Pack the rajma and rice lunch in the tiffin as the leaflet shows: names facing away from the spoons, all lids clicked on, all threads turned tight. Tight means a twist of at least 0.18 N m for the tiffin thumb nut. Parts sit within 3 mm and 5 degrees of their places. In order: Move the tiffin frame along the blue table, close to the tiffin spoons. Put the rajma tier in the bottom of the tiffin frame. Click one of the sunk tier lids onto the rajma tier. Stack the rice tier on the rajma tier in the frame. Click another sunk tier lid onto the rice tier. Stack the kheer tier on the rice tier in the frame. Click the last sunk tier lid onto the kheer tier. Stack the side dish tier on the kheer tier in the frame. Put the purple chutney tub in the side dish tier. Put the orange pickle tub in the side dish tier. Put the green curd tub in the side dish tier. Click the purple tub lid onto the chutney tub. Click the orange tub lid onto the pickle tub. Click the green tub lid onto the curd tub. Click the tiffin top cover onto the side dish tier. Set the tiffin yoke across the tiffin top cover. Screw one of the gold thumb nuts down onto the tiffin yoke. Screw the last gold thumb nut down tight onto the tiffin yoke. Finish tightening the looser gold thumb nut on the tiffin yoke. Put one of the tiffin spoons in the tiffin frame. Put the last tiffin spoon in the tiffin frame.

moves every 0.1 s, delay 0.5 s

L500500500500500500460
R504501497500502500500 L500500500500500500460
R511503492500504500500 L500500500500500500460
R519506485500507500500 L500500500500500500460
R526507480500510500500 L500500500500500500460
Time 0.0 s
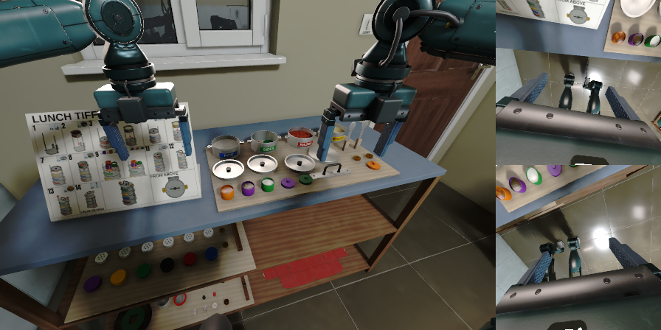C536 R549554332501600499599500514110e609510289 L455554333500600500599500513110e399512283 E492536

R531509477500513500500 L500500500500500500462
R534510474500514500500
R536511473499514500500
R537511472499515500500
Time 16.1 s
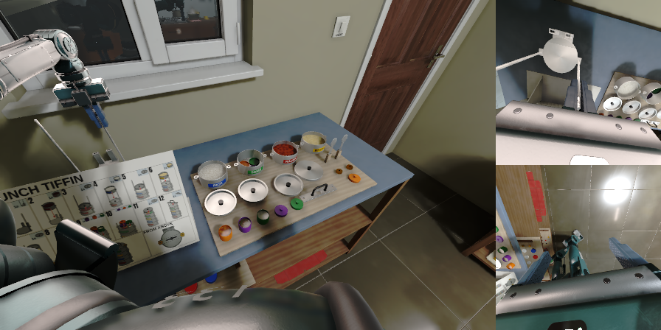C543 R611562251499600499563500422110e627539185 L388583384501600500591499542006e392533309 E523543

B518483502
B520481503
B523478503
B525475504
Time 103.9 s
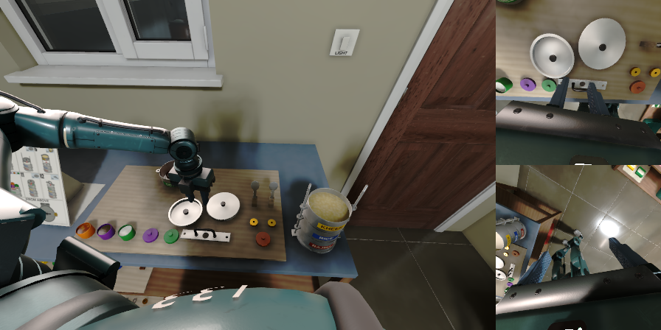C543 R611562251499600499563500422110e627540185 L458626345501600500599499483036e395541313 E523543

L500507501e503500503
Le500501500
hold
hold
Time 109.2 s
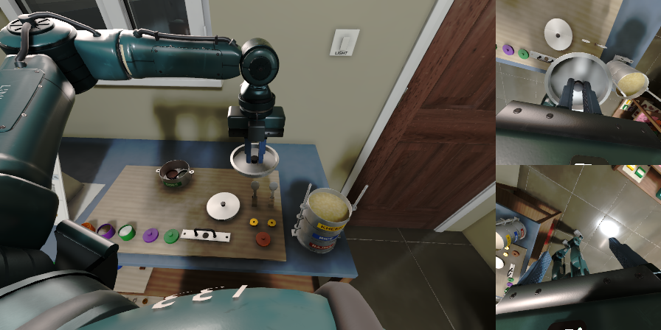C543 R611562251500600499563500422110e627540185 L509580339499600500600501499017e435520331 E523543

L553501491500501500500
L549509492
L542519494e541512488
L526531497e525516493
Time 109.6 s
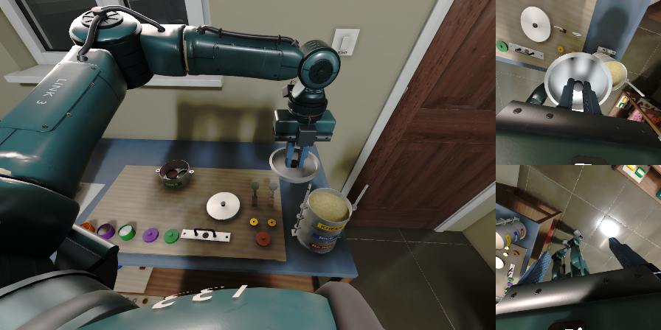C543 R611562251499600499563500422110e627539185 L533580335500600500600500499017e457520332 E523543

L509538500e510518499
L500535501
L499524501
L499513501
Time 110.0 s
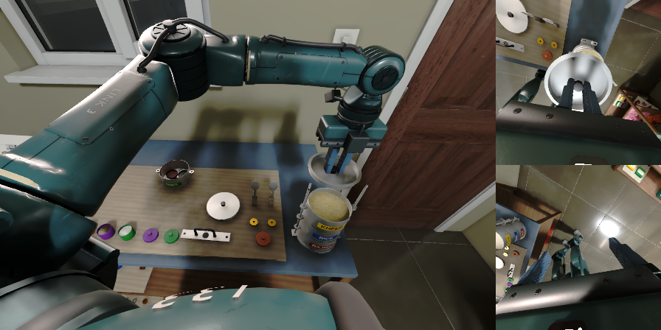C543 R611562251499600499563500422110e627539185 L553584332499600499600501498017e478524327 E523543

hold
hold
hold
hold
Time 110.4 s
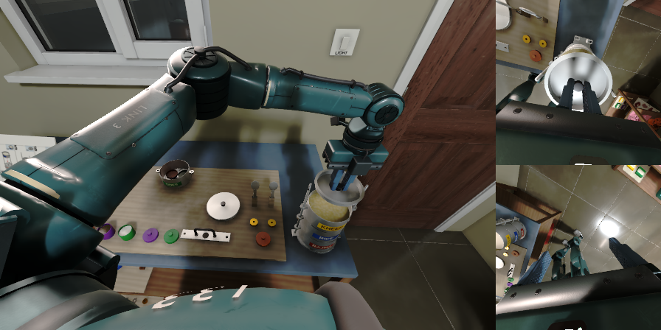C543 R611562251499600499563500422110e627539185 L556597331500600500600500498017e482530327 E523543

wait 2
L500509499
L500518499500501500500
L500525499
L500525500
L500521500
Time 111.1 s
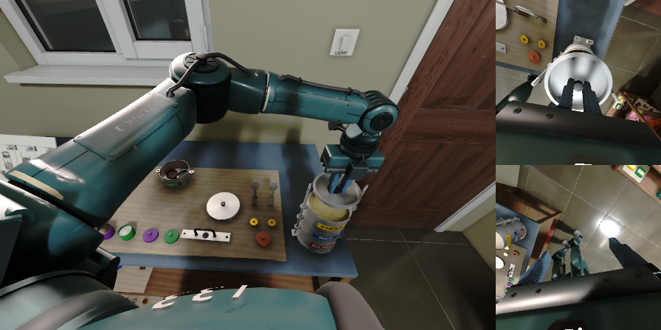C543 R611562251499600499563500422110e627539185 L556598332500600500600500498017e481531327 E523543

L500514500
L500510500
L500510500e501502499
L500510500
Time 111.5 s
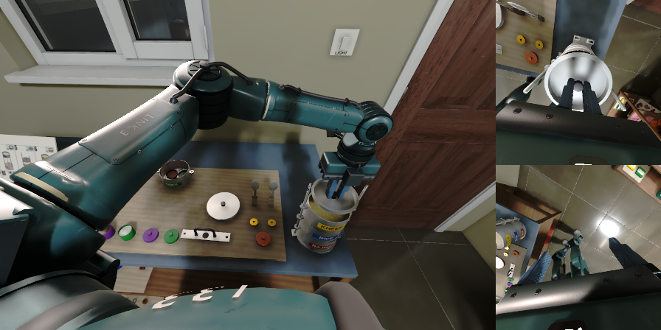C543 R611562251499600499563500422110e627539185 L556606331500600500600500497017e482536327 E523543

L500509500
L500510500
L500513500
L499513500500500500500
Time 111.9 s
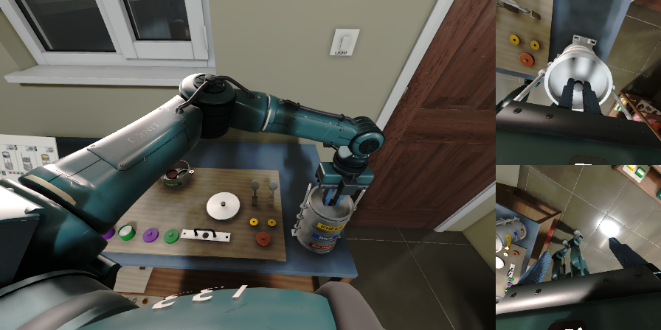C543 R611562251499600499563500422110e627539185 L556612331500600500600500497017e483539327 E523543

hold
hold
L500512500
L500513500
